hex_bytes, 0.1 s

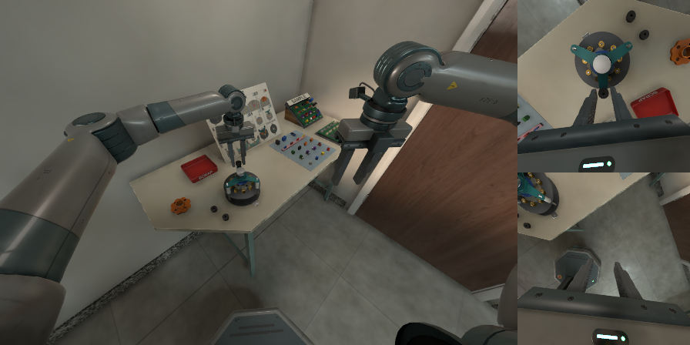R 236 338 317, 0 100 0, 100 0 6, 50. L -85 472 540, 0 100 0, -95 0 -32, 32. Base. Camera 1345, 0 70 71, 100 0 0

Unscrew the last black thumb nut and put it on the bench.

8008008008008008009C180A7FB8027FA7F8AB6BF6800800800
